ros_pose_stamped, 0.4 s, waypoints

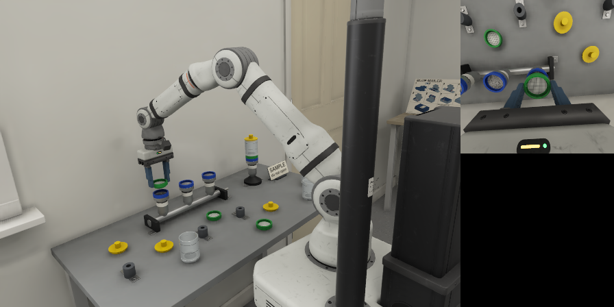R 643 211 162, 0 0 -100, -15 99 0, 54. Base. Camera -382 613 585, 78 -54 -30, -58 -81 -6
pose: {position: {x: 0.6426, y: 0.2105, z: 0.1618}, orientation: {x: 0.073, y: -0.997, z: 0.001, w: 0.002}}
gripper: {position: 0.0537}
base: {forward: 0.0000, left: 0.0000, turn_left: 0.000}

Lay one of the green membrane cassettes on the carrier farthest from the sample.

pose: {position: {x: 0.6429, y: 0.2106, z: 0.1568}, orientation: {x: 0.073, y: -0.997, z: 0.001, w: 0.001}}
gripper: {position: 0.0441}
